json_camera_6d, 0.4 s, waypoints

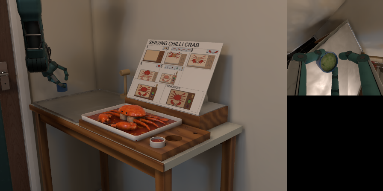R -445 -77 1689, 55 61 58, 82 -22 -53, 49, tips 0 -39 152, 17 10 147, -34 20 152. Base. Camera 434, -2 -97 -25
{"arm": {"position": [-0.445, -0.077, 1.689], "rotation": [0.195, -0.764, 0.616, 0.815, -0.223, -0.535], "gripper": 0.049, "thumb": [0.000, -0.039, 0.152], "index": [0.017, 0.010, 0.147], "middle": [-0.034, 0.020, 0.152]}, "base": [0.000, 0.000, 0.000]}

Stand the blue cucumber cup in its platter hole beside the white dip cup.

{"arm": {"position": [-0.344, -0.103, 1.601], "rotation": [0.398, -0.743, 0.537, 0.667, -0.168, -0.726], "gripper": 0.034, "thumb": [0.000, -0.024, 0.148], "index": [0.017, 0.010, 0.147], "middle": [-0.016, 0.010, 0.147]}, "base": [0.000, 0.000, 0.000]}
